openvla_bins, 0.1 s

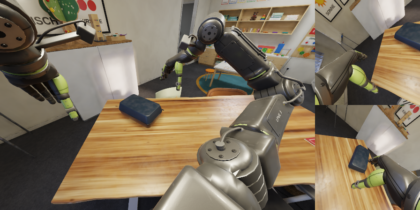R 69 -102 470, 0 79 61, -72 -43 55, 95, tips 39 2 125, 22 111 122, 4 112 125, -13 109 121, -28 104 102. L -251 2 295, 0 79 61, 72 42 -55, 96, tips 15 12 123, 21 -106 124, 4 -106 125, -13 -107 122, -28 -104 102. Camera 633, 0 -79 -61

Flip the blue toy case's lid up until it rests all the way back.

128 128 128 128 128 128 128 123 149 114 129 133 123 128 137 121 127 137 121 125 133 123 128 128 128 128 128 128 255 128 128 128 128 128 128 128 128 128 128 128 128 128 128 128
